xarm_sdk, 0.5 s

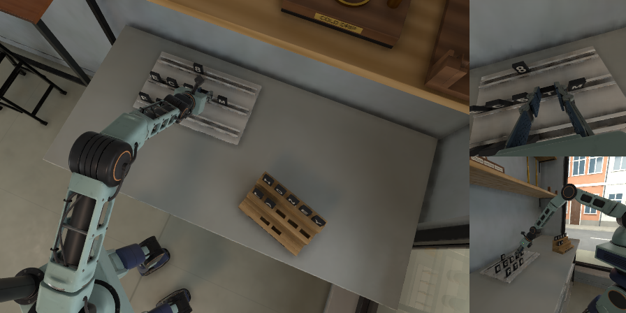R 611 481 81, 51 40 -77, 62 -79 0, 35. Base. Camera 408 -64 1147, 16 24 -96, 86 -51 1
arm.set_servo_cartesian([611.3, 481.2, 81.1, -179.7, -40.1, 37.8])
arm.set_gripper_position(213)
base.move(0.0, 0.0, 0.0)

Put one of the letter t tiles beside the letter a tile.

arm.set_servo_cartesian([607.6, 466.8, 120.0, -179.7, -40.2, 37.3])
arm.set_gripper_position(159)
